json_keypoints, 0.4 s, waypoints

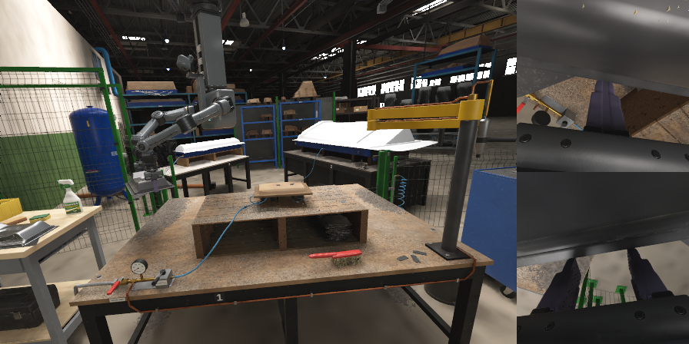R 561 -257 1119, -1 -4 -100, 100 3 -1, 60. L 549 176 1116, -1 4 -100, -100 -4 0, 0. Base. Camera 748 1624 1507, -55 -80 -24, -81 58 -6
{"right": {"points": [561.8, -251.7, 1239.3, 521.1, -257.9, 1119.7, 601.1, -255.6, 1119.1]}, "left": {"points": [550.3, 171.4, 1235.8, 539.5, 175.6, 1115.9, 559.5, 176.5, 1115.8]}, "base": [0.0, 0.0, 0.000]}

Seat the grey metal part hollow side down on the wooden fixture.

{"right": {"points": [563.1, -242.5, 1242.5, 522.9, -244.0, 1122.5, 602.9, -241.3, 1122.4]}, "left": {"points": [551.0, 161.8, 1240.9, 540.9, 161.2, 1120.9, 560.9, 161.9, 1120.9]}, "base": [-9.6, 0.0, 0.000]}
